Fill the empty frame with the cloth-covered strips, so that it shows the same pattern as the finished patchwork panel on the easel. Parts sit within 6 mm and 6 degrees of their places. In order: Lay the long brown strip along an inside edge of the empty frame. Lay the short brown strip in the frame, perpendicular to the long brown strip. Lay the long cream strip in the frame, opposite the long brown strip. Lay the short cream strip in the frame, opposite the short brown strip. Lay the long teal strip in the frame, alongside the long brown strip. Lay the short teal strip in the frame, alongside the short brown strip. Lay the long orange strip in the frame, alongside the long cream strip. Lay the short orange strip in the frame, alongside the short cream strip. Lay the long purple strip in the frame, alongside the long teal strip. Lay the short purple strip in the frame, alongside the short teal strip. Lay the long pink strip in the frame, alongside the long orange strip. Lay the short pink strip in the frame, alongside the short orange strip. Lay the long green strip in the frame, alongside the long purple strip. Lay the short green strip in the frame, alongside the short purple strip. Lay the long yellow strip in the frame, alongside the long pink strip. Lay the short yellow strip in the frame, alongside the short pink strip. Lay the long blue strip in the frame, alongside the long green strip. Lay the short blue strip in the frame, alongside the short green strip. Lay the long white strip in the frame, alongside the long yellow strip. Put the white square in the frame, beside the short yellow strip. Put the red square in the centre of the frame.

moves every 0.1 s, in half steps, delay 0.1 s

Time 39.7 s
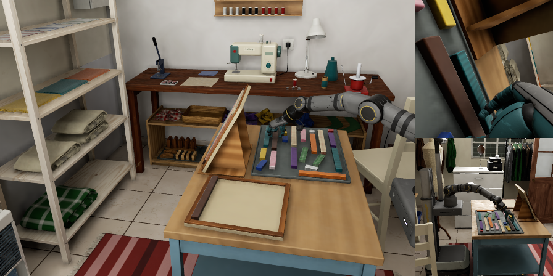C524 R572669636506591540402498520017t513519605i513560605m506536562e637611554

hold
hold
Rt500503500i500498500
Rt500505500i500496500
Rt500505500
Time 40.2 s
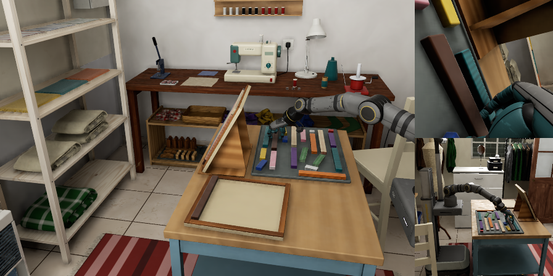C524 R572670636506591540402498520016t513519605i513560605m506536562e637612555

Rt500505500i500496500
Ri500496500
Rt500504499
Rt501509497i502491497m500500498
Rt501513496i502487496m500500497
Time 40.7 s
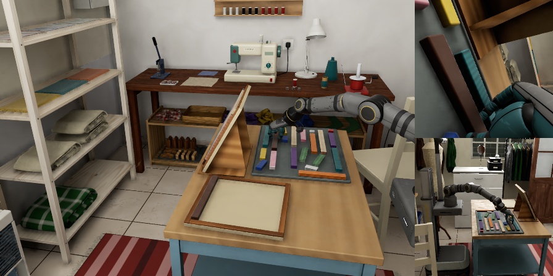C524 R572670636506591540402498520010t513524605i512557606m506536562e637612555

R494502511t501512496
R493490510t501513496i502487496m500500497
R495476507m500500497
R499454493500494500500
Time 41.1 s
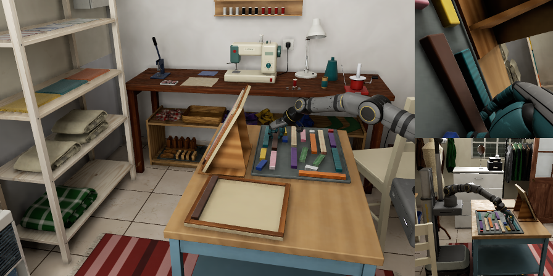C524 R572670637506591540402498520008t513525604i513556605m506536558e637611554

R504442475500484497500m500500497
R514444438499472496500
R522456403499462496500
R527472376497456494500i501487496m500500498
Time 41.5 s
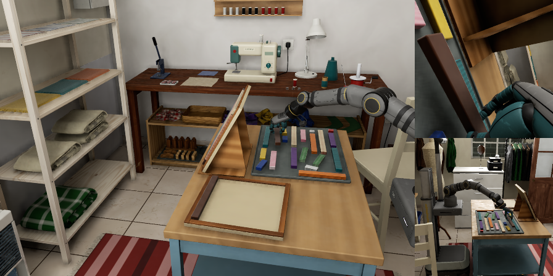C524 R574661631503591541401499511008t513525604i514556605m506536555e642597551

R532484364500454494500e590374450
R534494360499452493500
R534500360499452493500
R531502360499452493500m500501499
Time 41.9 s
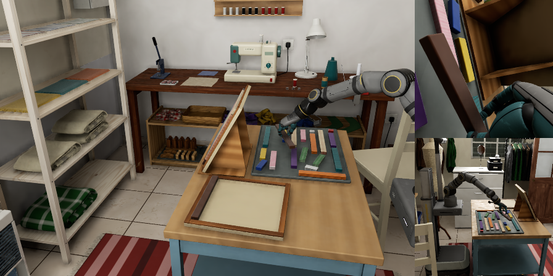C524 R579658612496591541401501489008t513525604i513555605m506536554e650584546

R527504358500452494500
R518504358500452494500
R507504357500452494500
R490504360502452493500
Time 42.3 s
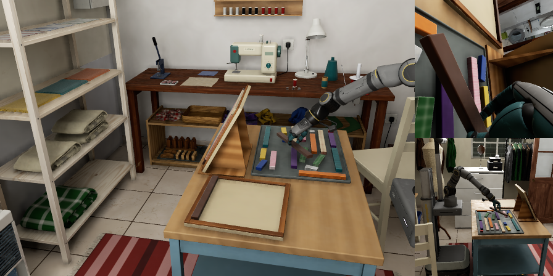C524 R583658589488591540407504463009t513525604i513555605m506537553e658575540

R471504363502452493500
R447504369502452493500
R428502378502452496500
R406502393502452496500
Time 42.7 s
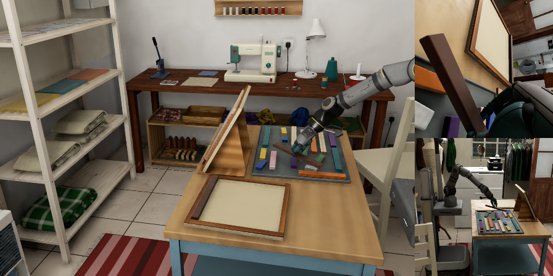C524 R579658563480591537422508437009t513525604i513555605m506537553e658572533

R393502408502452496500
R378502422503454497500
R371502431503454497500
R368504437504454499500
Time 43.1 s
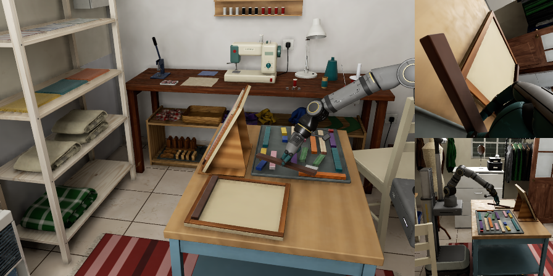C524 R564658550474591532439510421009t513525604i513555605m506537553e650576535

R369508444504454499500
R379512449503458500500
R393516458503464500500
R418520470501474501500
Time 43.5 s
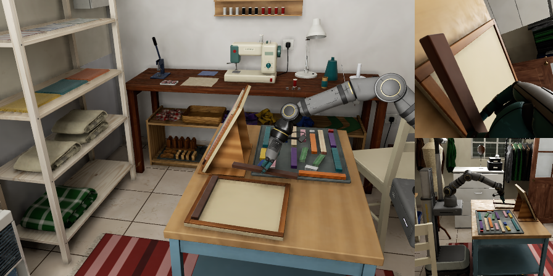C524 R544659540468591527462513409009t513525604i513555605m506537553e634589535

R443522482501482501500
R463518493
hold
hold
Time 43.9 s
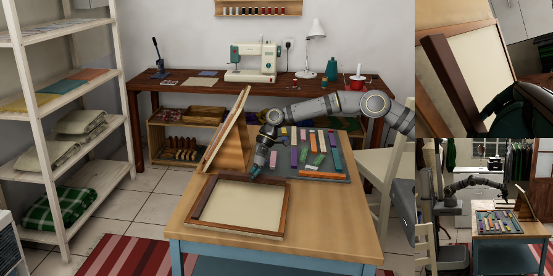C524 R535662535465591523473514405009t513525604i513555605m506537553e625600534

hold
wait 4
R493502504
hold
hold
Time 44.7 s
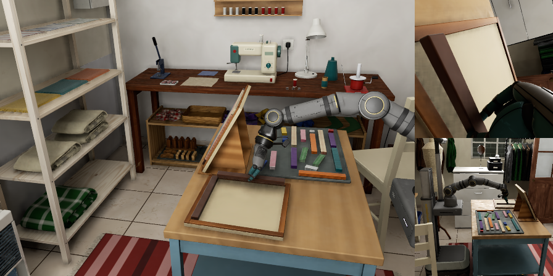C524 R534663535464590524474514405009t513525604i513555605m506537553e625601534

hold
R493508504499498501500
R496516504
R496520504
R493518504
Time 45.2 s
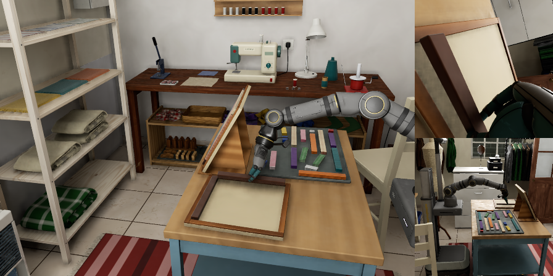C524 R535664535463590523474514404009t513525604i513555605m506537553e625601534

R488514505
R486512505
R486514505
R490518504t501509498i501490498
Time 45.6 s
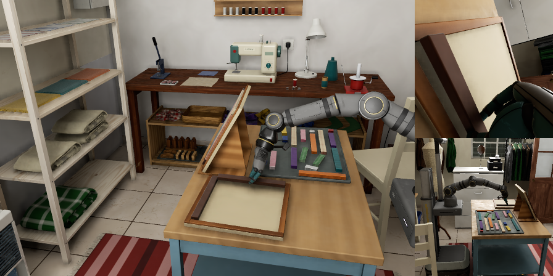C524 R534666535463590523474514404009t513525604i513555605m506537553e624602534

R491516503t500503499i500497499
R491512503t500499500i500501500
Rt500499500i500501500
Rt500498500i500502500
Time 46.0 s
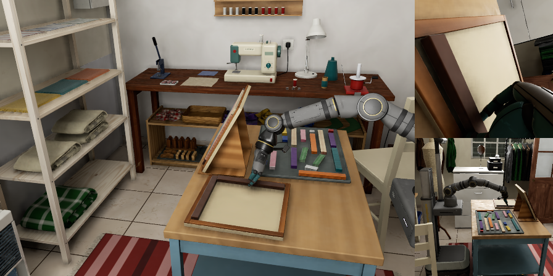C524 R534668535463590523474514404011t513524604i513556605m506537553e624603535

Rt500498500i500502500
Rt500498500
hold
Ri500499500
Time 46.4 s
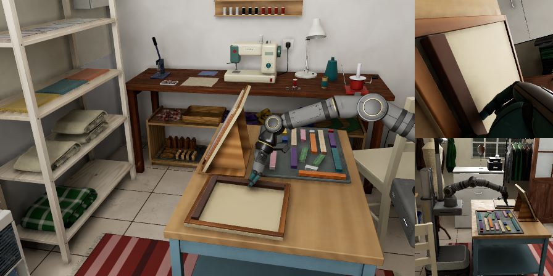C524 R534668535463590523474514404014t513522604i513559605m506537553e624603535

R493500504i500499500
R494498505
R494498511t500499500m500500501
R495500515t500498500i500501500m500499505
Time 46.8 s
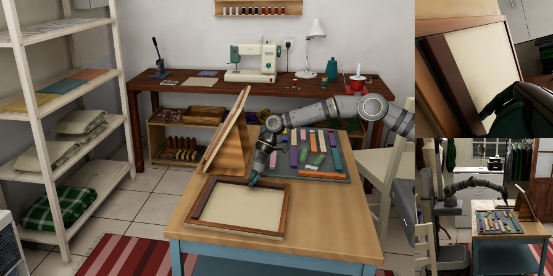C524 R534668535463590523474514404014t513521604i513558605m506537553e625603535

R494502517m500498506
R495502515i500501500m500500505
Rm500500503
hold
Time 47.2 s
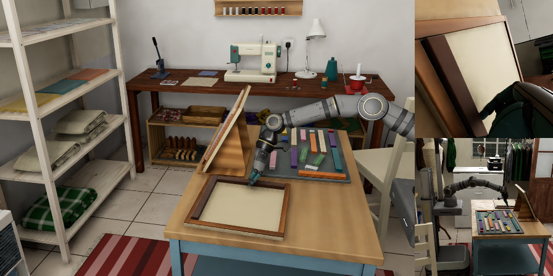C524 R535668537463590523474514404016t513519604i513559605m506536558e625603535

hold
hold
R489502497
R486498491497500500500
R488484492i501498500
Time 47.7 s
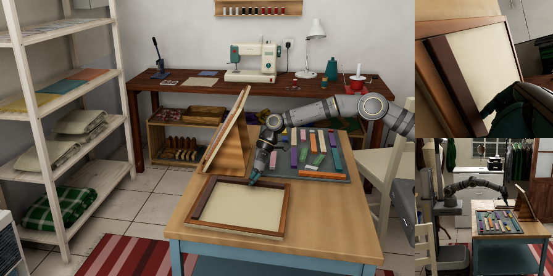C524 R535668537463590523474514404016t513519604i512560605m506536559e625603536

R493468501497504497500i500499500m500500501
R515454525496516496500i500501500m500500502
R538452550493528493500i500501500
R562462576492538491500t500499500
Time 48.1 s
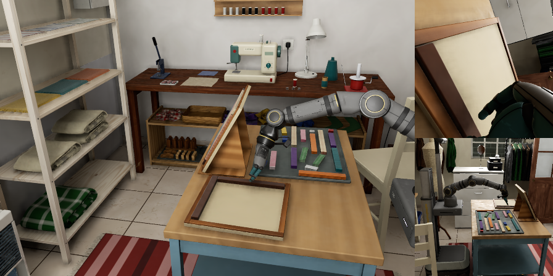C524 R538662539466591523468512406016t513519604i513560605m506536561e628598536

R580476592490544490500m500500501
R588488601488548490500
R592494605488550490500
R592500608488550490500e585430506
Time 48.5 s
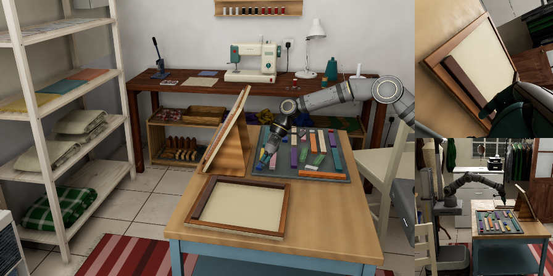C524 R550658552476594525449510415017t513519604i513560605m506536562e636589539

R594500610486550491500e581438502
R594502610485550492500
R594502610486550494500
R594502610486550494500
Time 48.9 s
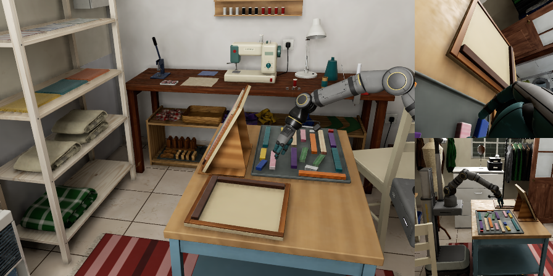C524 R569658571488597523425506434017t513518604i513560605m506536562e647582542

R596502610485550495500
R596502610485550495500
R596502610485550498500
R596502610486550499500
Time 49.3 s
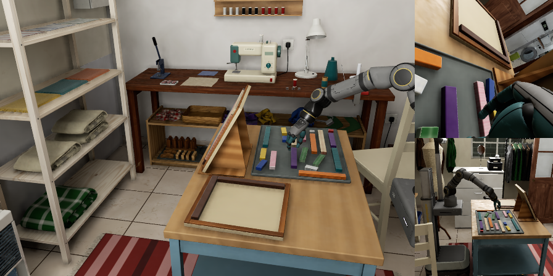C524 R583658586495598517411504454017t513518604i513560605m506536562e653580544

R596502610486550499500
R598502611486548499500
R596504610484548501500
R598506611486550502500
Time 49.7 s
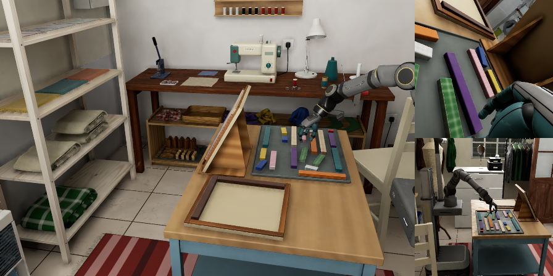C524 R601658605499600509401500484017t513518604i513560605m506536562e660581548

R596512607487550504500
R588516598488546505500
R577522586490540504500
R557526564493530504500
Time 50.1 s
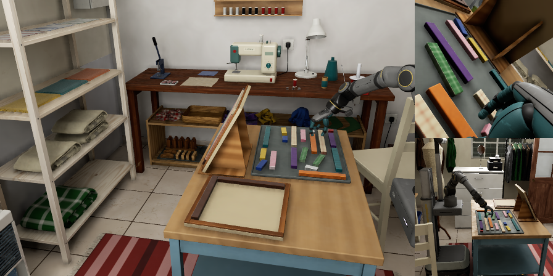C524 R616660620498600502400498510017t513518604i513560605m506536562e665585554

R538530544494522503500
R519524523
hold
hold
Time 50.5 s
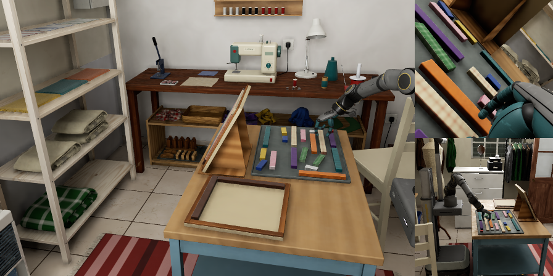C524 R621663625497600500402497519017t513518604i513560605m506536562e666587556

hold
hold
R496514501501500499500
R497526500
R497534500
